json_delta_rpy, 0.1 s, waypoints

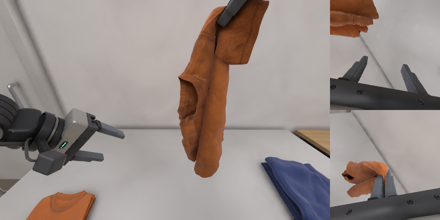R 463 -132 1430, 68 29 -67, 73 -37 58, 3. L 379 150 1137, 49 -51 -71, -26 69 -68, 76. Base. Head 0 27. Camera 132 0 1370, 89 0 -45, 0 -100 0

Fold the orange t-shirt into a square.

{"right": {"position": {"x": 3.3, "y": 3.2, "z": 3.5}, "rotation": {"roll": 0.0, "pitch": 0.1, "yaw": -9.5}, "grip": 0.05}, "left": {"position": {"x": 14.8, "y": -10.6, "z": -6.9}, "rotation": {"roll": -12.5, "pitch": 4.1, "yaw": 10.6}}, "base": {"forward": 0.6, "left": 0.0, "turn_left": 0.0}, "head": {"pan": 0.0, "tilt": -0.8}}
